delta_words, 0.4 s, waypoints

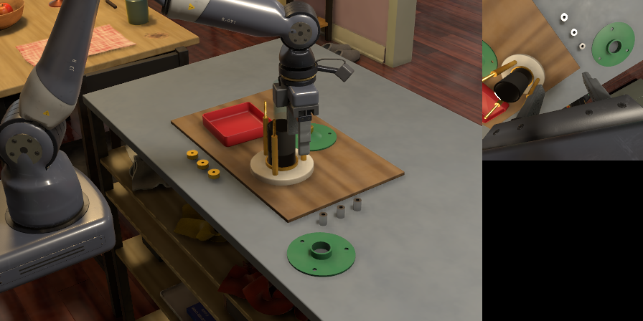R 79 685 1194, 0 100 -1, 19 -1 -98, 71. Base. Camera 842, -2 52 85, 100 4 0

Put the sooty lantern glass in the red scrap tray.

R left 23 up 30 away 114 tipaway 0 B500500500
